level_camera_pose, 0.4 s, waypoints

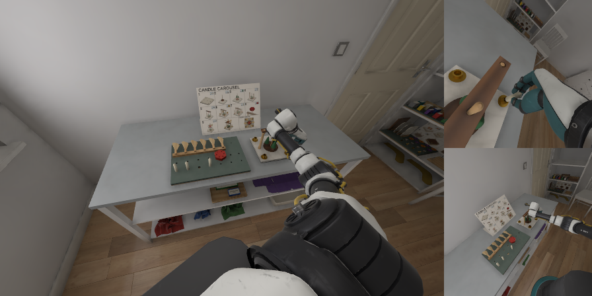R 397 583 598, 3 100 1, 98 -3 20, 5, tips 16 36 124, 24 58 125, 6 56 124, -10 43 56, -22 42 51. Base. Head -36 45. Camera 683, 1 72 69, 100 -1 0
R599646399503600501598497520005t500500500i500500500m500500500r500500500l500500500 B500500500 E500500

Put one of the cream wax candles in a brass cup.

R599649400503600501598497520000t500509497i499494498m501497498
